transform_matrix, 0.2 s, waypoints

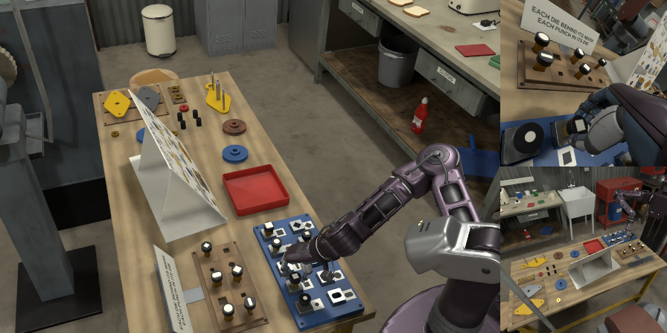R 432 -48 887, 0 0 -100, 87 49 0, 22, tips 12 21 105, 21 56 105, 5 55 105, -9 35 47, -18 35 43. Base. Camera -82 446 1843, 63 -43 -65, -57 -83 1
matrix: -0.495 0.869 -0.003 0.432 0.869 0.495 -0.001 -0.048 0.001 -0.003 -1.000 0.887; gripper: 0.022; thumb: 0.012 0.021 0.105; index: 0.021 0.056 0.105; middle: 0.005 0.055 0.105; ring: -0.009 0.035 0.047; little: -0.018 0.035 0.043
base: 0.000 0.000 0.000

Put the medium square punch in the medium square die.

matrix: -0.494 0.869 -0.003 0.432 0.869 0.494 0.000 -0.049 0.001 -0.003 -1.000 0.882; gripper: 0.007; thumb: 0.015 0.039 0.099; index: 0.018 0.044 0.103; middle: 0.004 0.047 0.102
